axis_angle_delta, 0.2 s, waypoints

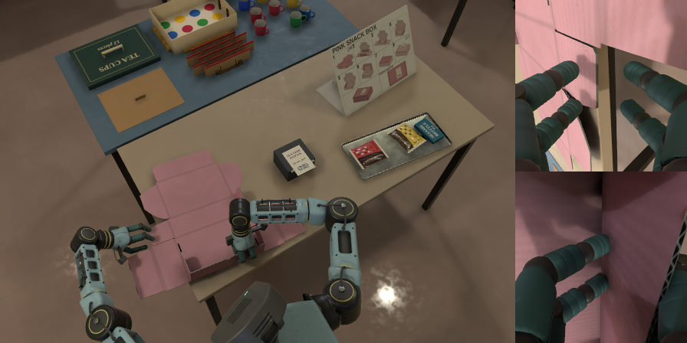R 402 -100 796, -22 11 -97, -97 1 23, 0, tips 19 1 128, 19 14 130, -19 13 130, -19 0 127. L 614 173 798, -3 -74 -67, 3 67 -74, 34, tips 19 25 131, 19 -25 131, -19 -25 131, -19 25 131. Base. Camera -121 79 2224, 47 -22 -85, -46 -89 -2

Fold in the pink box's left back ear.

right position: 0.0 0.0 0.0; rotation: 0.86 0.49 -0.09 0.6; thumb: 0.0 1.5 -1.0; index: 0.0 -2.8 -1.6; middle: 0.0 -2.9 -1.7; ring: 0.0 2.1 -1.4
left position: 0.0 -0.1 0.0; gripper: 3.4; index: 0.0 0.0 0.0; middle: 0.0 0.0 0.0; ring: 0.0 0.0 0.0
base: 0.0 0.0 0.0
